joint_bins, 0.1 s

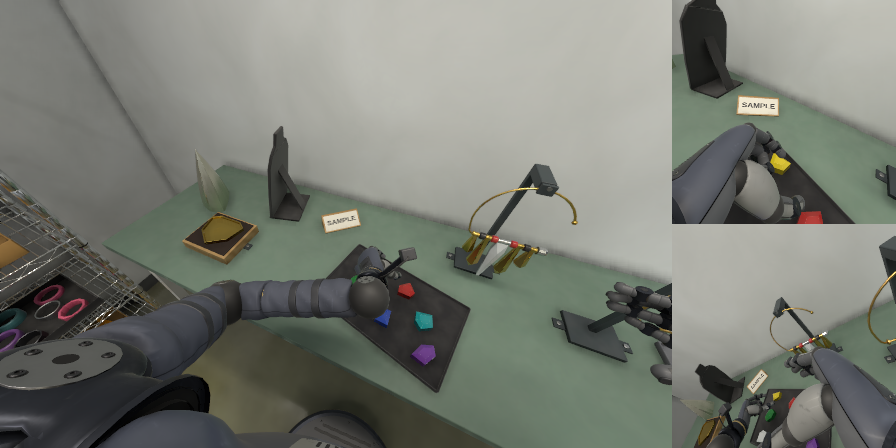R joints -33 44 65 142 -72 64 -115, 334 -279 356, 20 94 -28, 95 -26 -16, 96, tips 15 -12 123, 21 106 124, 4 106 125, -13 107 122, -28 104 102. L joints 38 21 -69 118 -10 -94 130, 512 0 114, 50 -50 -71, -71 -71 0, 35, tips 15 -12 125, 15 -81 125, 6 -44 74, -10 -40 66, -21 -39 59. Torso joints 835. Base. Camera 128 26 620, 68 22 -70, 31 -95 0

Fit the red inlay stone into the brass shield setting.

128 128 128 128 128 128 128 255 128 128 128 128 128 128 128 128 128 128 128 128 128 128 128 127 123 122 122 127 129 128 93 128 128 128 128 128 128 128 128 128 128 128 128 128 128 128 128 128 128 128
